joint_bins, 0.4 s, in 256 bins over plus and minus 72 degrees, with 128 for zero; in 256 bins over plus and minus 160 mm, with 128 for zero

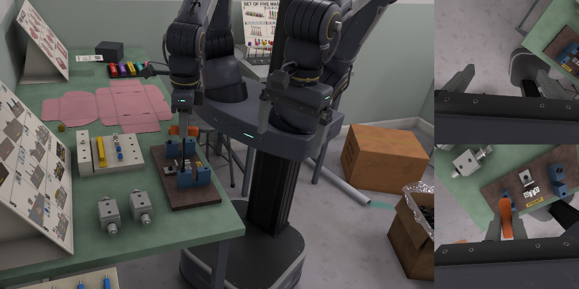R joints -55 48 -31 87 7 61 78, 444 43 192, -1 1 -100, -77 -63 0, 17. L joints 4 12 -1 93 -21 74 0, 433 318 287, 0 0 -100, 0 -100 0, 110. Torso joints 537. Base. Camera 995 594 633, -67 -53 -52, -66 75 7

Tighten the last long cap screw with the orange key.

142 124 151 127 109 129 54 1 128 128 128 128 128 128 128 255 128 128 128 128
